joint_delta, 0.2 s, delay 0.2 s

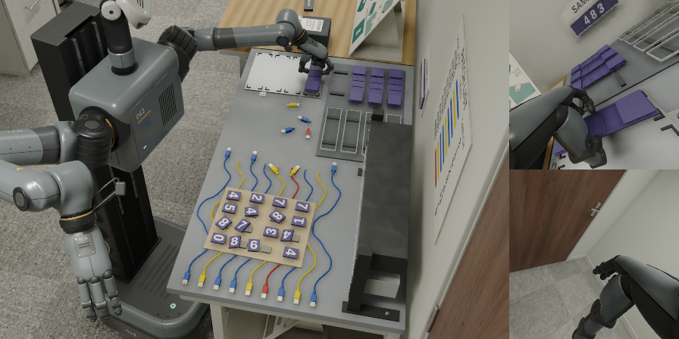R joints 82 144 -68 113 -84 76 -142, 359 -518 313, 0 0 -100, 71 -71 0, 96, tips 17 -13 122, 29 106 123, 6 107 125, -18 107 121. L joints -37 47 40 114 55 -64 11, 335 637 20, 1 -2 -100, -90 -43 0, 26, tips 17 -18 108, 27 -75 109, 6 -45 65, -13 -41 58. Torso joints 562. Base. Camera 902 -933 1296, -31 61 -73, 89 45 -1

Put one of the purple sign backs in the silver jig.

R500500500500500500501500 L502499496497497502500485t501493499i499507498m500499499r500499499
